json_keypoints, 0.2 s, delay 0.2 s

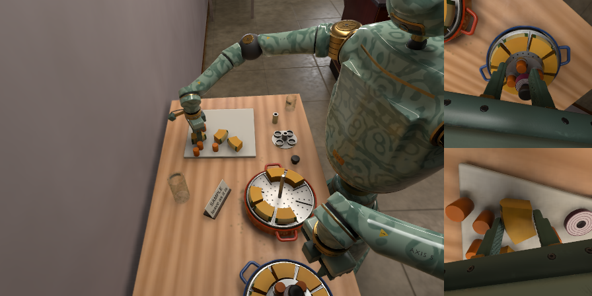R 563 -370 41, 0 0 -100, 14 -99 0, 47. L 421 301 227, 0 0 -100, -3 100 0, 36. Base. Camera 648 454 867, -15 -65 -75, -95 30 -7
{"right": {"points": [563.3, -370.4, 160.8, 558.2, -336.9, 41.0, 567.3, -402.9, 40.7]}, "left": {"points": [421.3, 301.5, 346.7, 420.4, 328.8, 226.5, 421.9, 273.2, 226.8]}, "base": [0.0, 0.0, 0.000]}

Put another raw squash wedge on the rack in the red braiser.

{"right": {"points": [563.4, -370.1, 158.1, 558.9, -338.8, 38.2, 567.4, -400.9, 38.1]}, "left": {"points": [420.9, 301.6, 346.8, 420.0, 328.8, 226.6, 421.5, 273.2, 226.9]}, "base": [0.1, -0.1, 0.000]}
